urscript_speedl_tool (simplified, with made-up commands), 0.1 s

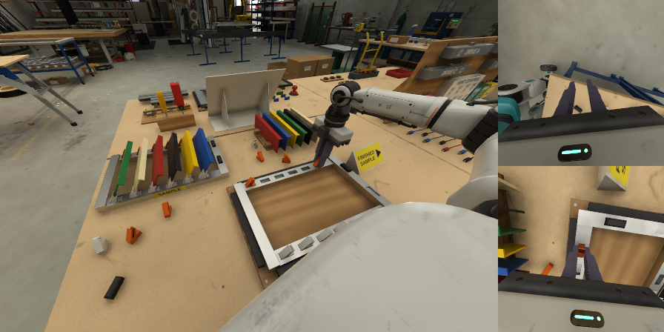R 275 432 489, 0 100 0, 37 0 -93, 15. L -470 315 -16, 0 100 0, -74 0 68, 29. Base. Head -34 43. Camera 482, 0 68 73, 100 0 0

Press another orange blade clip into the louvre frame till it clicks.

right: speedl(in_tool([0.001, 0.001, -0.010, 0.00, 0.00, 0.00]), a=5)
right: rq_move(255)
left: speedl(in_tool([0.000, 0.000, 0.000, 0.00, 0.00, 0.00]), a=5)
left: rq_move(197)
set_base([0.000, 0.000, 0.00])
set_head([0.00, 0.00])
